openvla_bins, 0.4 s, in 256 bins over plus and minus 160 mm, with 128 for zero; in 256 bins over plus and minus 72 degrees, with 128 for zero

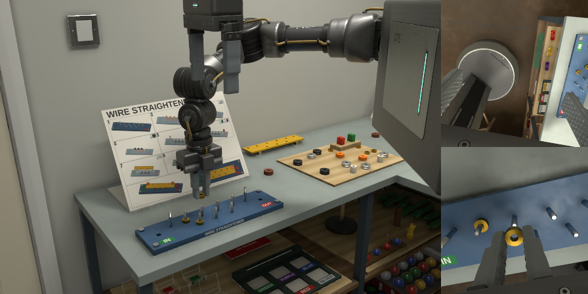R -51 118 1075, 3 94 33, 83 -21 52, 19. L -11 -105 631, 3 94 34, -43 -30 85, 110. Base. Camera 554, -3 -94 -33

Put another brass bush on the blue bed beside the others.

129 143 132 128 128 128 23 128 128 128 128 128 128 255 128 128 128
